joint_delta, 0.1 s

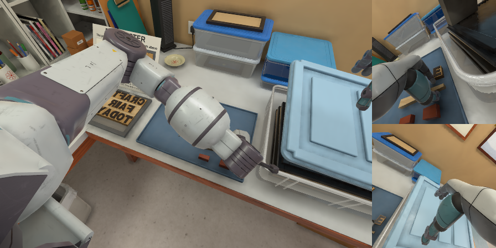R joints 92 49 -54 124 58 -99 60, 651 -168 1199, 0 0 -100, 100 0 0, 119, tips 21 -14 152, 30 130 154, 6 130 155. L joints 95 30 -114 123 24 -94 122, 559 27 826, 10 2 -100, -95 -29 -10, 14, tips 22 -34 153, 23 -82 154, 8 -54 92. Torso joints 504. Camera 164 37 1464, 52 30 -80, 50 -87 0

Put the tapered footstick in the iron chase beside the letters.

Rt500500500i500500500m500500500 L495499498496495503501501t500499500i499502500m500500500
